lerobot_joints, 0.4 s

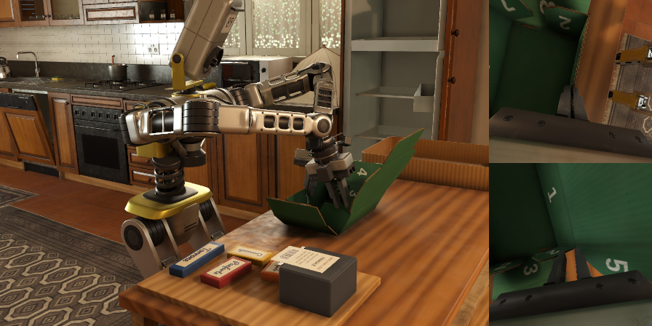R joints 102 18 -106 80 -85 64 -28, 550 -24 956, 27 17 -95, 96 -2 27, 17. L joints 113 46 -124 118 -71 48 -31, 382 110 917, 0 -38 -92, -100 1 -1, 3. Torso joints 386. Base. Camera 1086 -1204 1405, -56 79 -26, 82 57 -3
{"right_j1.pos": 102.5, "right_j2.pos": 17.9, "right_j3.pos": -106.1, "right_j4.pos": 80.2, "right_j5.pos": -85.5, "right_j6.pos": 63.7, "right_j7.pos": -27.8, "right_grip.pos": 16, "left_j1.pos": 113.1, "left_j2.pos": 46.2, "left_j3.pos": -124.1, "left_j4.pos": 118.0, "left_j5.pos": -71.3, "left_j6.pos": 48.0, "left_j7.pos": -31.4, "left_grip.pos": 2, "t1.pos": 386.4, "forward.pos": 0.0, "left.pos": 0.0, "turn_left.pos": 0.0}

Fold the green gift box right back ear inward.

{"right_j1.pos": 103.6, "right_j2.pos": 21.5, "right_j3.pos": -107.0, "right_j4.pos": 93.8, "right_j5.pos": -86.9, "right_j6.pos": 64.2, "right_j7.pos": -18.0, "right_grip.pos": 16, "left_j1.pos": 112.0, "left_j2.pos": 45.3, "left_j3.pos": -124.7, "left_j4.pos": 117.5, "left_j5.pos": -72.2, "left_j6.pos": 47.1, "left_j7.pos": -30.9, "left_grip.pos": 0, "t1.pos": 385.7, "forward.pos": 0.1, "left.pos": 0.0, "turn_left.pos": 0.0}
